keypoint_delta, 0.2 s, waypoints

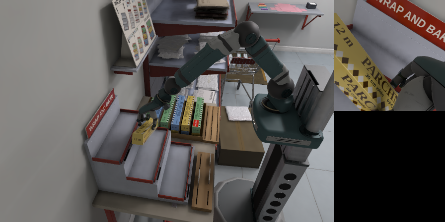R -100 729 802, -4 97 -23, -98 0 18, 26, tips 15 18 124, 15 74 125, 6 44 63. Base. Camera 1845, 0 62 78, 100 1 0

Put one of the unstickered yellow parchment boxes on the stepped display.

R498524495486500503514500497t502513498i502486497m500500500 B500500500
